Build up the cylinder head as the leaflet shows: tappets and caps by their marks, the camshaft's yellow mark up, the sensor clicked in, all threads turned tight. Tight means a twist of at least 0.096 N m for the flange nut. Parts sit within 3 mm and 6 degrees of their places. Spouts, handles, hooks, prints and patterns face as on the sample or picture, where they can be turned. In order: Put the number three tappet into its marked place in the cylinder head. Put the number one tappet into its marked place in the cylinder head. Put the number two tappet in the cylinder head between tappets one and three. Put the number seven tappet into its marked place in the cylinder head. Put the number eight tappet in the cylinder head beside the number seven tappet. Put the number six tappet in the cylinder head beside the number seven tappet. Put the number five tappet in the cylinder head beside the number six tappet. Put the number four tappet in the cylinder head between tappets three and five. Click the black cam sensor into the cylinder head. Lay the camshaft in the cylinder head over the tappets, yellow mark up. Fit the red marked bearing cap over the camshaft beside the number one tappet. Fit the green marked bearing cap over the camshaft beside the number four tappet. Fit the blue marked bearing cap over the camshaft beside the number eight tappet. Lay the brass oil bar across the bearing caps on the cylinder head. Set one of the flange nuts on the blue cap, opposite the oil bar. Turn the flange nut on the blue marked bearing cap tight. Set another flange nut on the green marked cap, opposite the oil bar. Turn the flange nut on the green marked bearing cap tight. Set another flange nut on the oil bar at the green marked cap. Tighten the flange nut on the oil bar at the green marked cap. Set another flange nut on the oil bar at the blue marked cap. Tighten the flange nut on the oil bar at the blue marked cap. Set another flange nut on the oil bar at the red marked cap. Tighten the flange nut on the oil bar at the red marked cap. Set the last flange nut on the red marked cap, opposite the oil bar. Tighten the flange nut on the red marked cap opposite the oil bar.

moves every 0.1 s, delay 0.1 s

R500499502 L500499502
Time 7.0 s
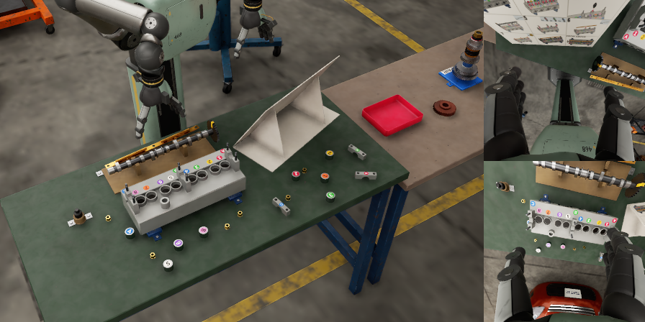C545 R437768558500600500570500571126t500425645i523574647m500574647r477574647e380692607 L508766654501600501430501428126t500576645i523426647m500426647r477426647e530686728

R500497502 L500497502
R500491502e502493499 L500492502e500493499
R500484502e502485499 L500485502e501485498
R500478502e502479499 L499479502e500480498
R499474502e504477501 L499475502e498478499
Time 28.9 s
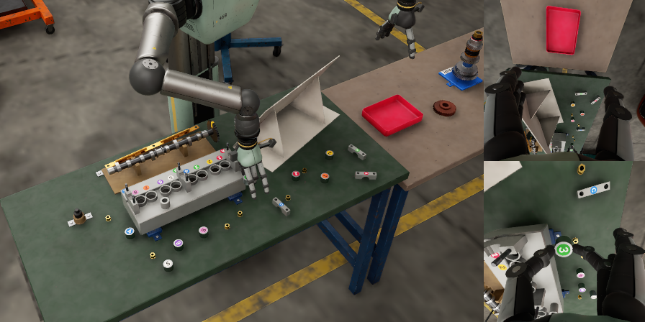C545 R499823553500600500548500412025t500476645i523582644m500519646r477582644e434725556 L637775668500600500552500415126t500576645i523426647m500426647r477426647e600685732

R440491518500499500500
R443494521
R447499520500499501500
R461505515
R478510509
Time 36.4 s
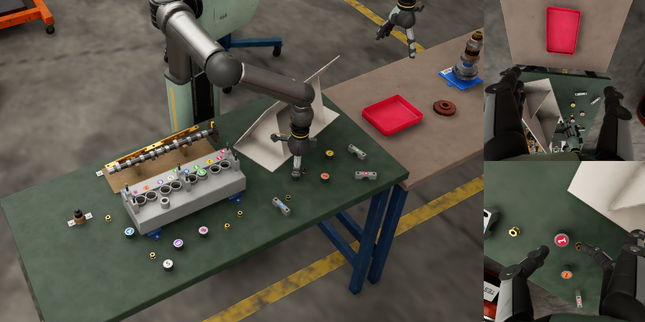C545 R546841581500600500513500599049t500466645i523598633m500533647r477598633e485728568 L637775668500600500552500415126t500576645i523426647m500426647r477426647e600685732

hold
R498499500
R497499500
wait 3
R499505498500498500500t500504500m500496500
R498512496500497500500t500505500m500495500
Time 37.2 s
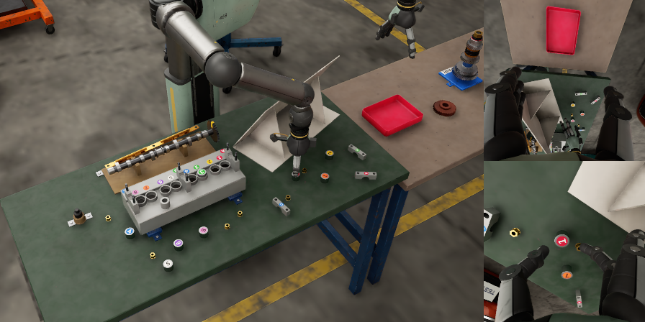C545 R545841581500600500513500599049t500466645i523598633m500533647r477598633e485728568 L637775668500600500552500415126t500576645i523426647m500426647r477426647e600685732

R498518496t500505500m500495500
R498519498t500505500m500494500e506511505
R498513500500500499500t500505500m500494500
R499505501t500505500m500494500
Rt500505500m500494500
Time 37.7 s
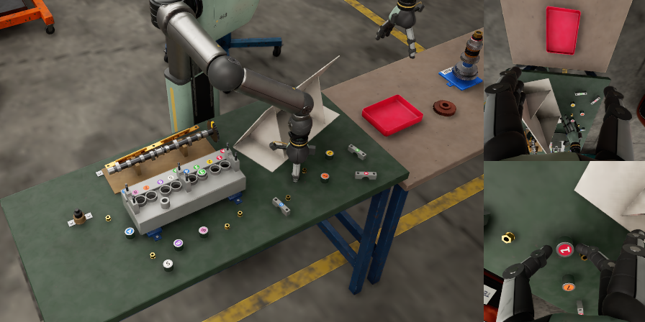C545 R545849580500600500511500599036t500472645i523598633m500525647r477598633e486733569 L637775668500600500552500415126t500576645i523426647m500426647r477426647e600685732

Rt500505500m500494500
Rt500505500m500494500
Rt500501500m500498499
R498498500t500505498i500504497m500491496r500504497
R498490500t500510496i500501500m500484493r500501500
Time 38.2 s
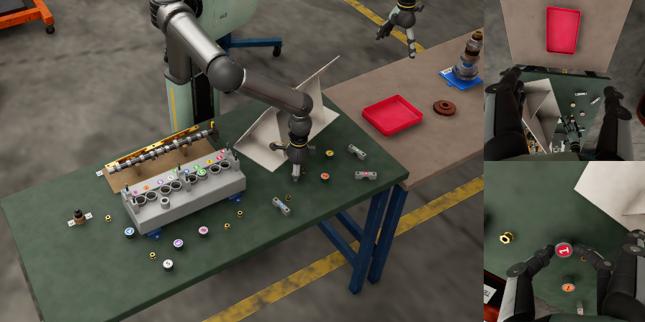C545 R545850580500600500511500599027t500476645i523598633m500520647r477598633e486733569 L637775668500600500552500415126t500576645i523426647m500426647r477426647e600685732

R497478499t500513495i500496503m500480492r500496503
R491462495500498500500i500493506r500493506
R482450490500496500500i500493505r500493505
R471448483500493500500i500496503r500496503e468462485
R462451478500491500500t500512496i500497502r500497502
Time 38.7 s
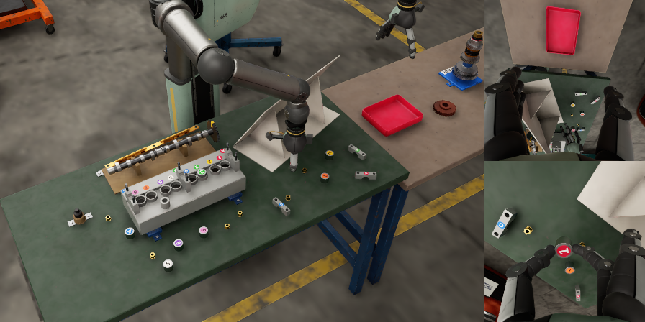C545 R540832577501600500507500600024t500477644i523591638m500519646r477591638e479723565 L637775668500600500552500415126t500576645i523426647m500426647r477426647e600685732

R455456475500489500500i500496503r500496503
R452460474500488500500i500498501r500498501
R449464477500488501500
R447467482500488501500e446480497
R445475494500488500500e445487500
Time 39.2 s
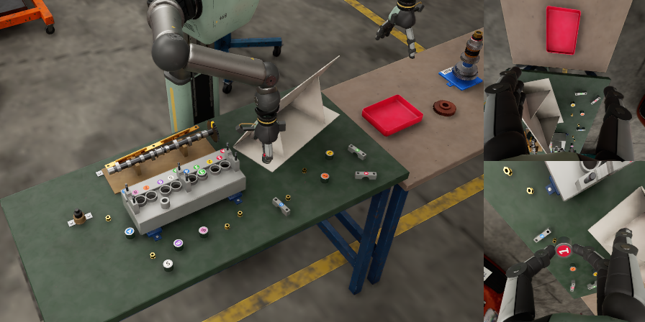C545 R515810564501600500485500599024t500477644i523586642m500519646r477586642e451707558 L637775668500600500552500415126t500576645i523426647m500426647r477426647e600685732

R445484506500489500500e447496502
R447500520500490501500e456505503
R454517529500491501500e467513502
R466533526500492501500e479524498
R478542518500494500500e489535496
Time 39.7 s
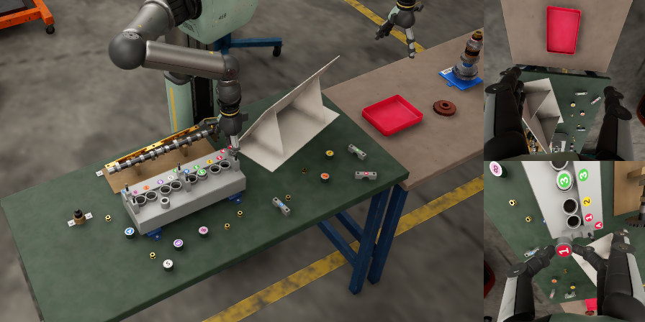C545 R488810572501600500466500594024t500477644i523584643m500519646r477584643e423706559 L637775668500600500552500415126t500576645i523426647m500426647r477426647e600685731

R489537510500497500500e497530496
R496524503e504519498
R499512501500499500500
R499505502
hold
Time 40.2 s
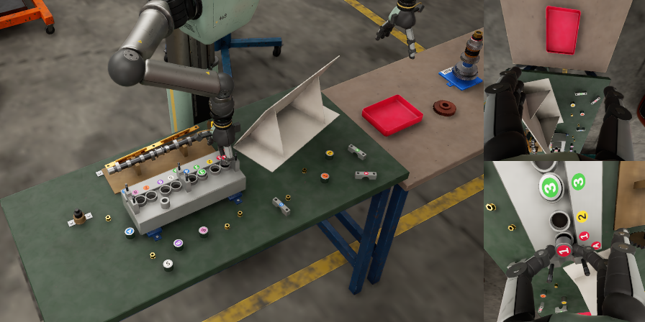C545 R484824576500600501461499592024t500477644i523584643m500519646r477584643e420719558 L637775668500600500552500415126t500576645i523426647m500426647r477426647e600685731

hold
hold
hold
hold
hold
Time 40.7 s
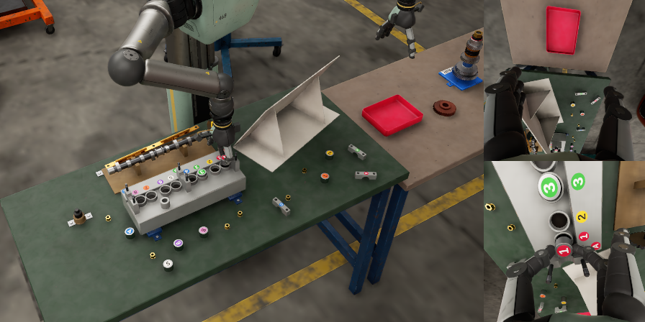C545 R483825576500600501461499592024t500477644i523584643m500519646r477584643e420719558 L637775668500600500552500415126t500576645i523426647m500426647r477426647e600685731

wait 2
R499501500500500499500
R498502500500500498500
R498503500
R499503500
R499504501e500507499
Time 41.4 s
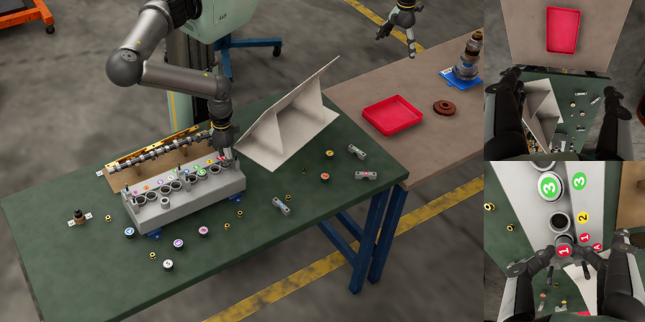C545 R483826576502600501461500592024t500477644i523584643m500519646r477584643e419720558 L637775668500600500552500415126t500576645i523426647m500426647r477426647e600685731

R499506501e499510500
R499507500
R500505501
R500501501
hold
